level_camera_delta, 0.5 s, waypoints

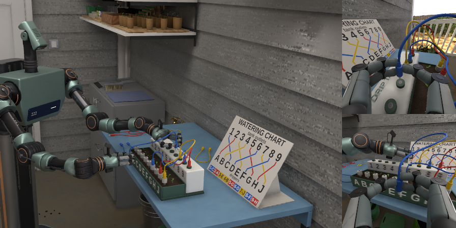R -155 696 1715, 77 0 64, 63 -10 -77, 6, tips 0 -12 128, 12 10 130, -12 12 130. L 47 671 1791, 70 18 -69, -71 10 -69, 6, tips 0 13 129, 12 -9 130, -12 -11 130. Base. Camera 842, 1 28 96, 100 -2 0

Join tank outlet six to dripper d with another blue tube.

R499503499500500500494t500511493i500491495m500490495 L502500499500500500494t500487492i500511494m500512494 B500500500
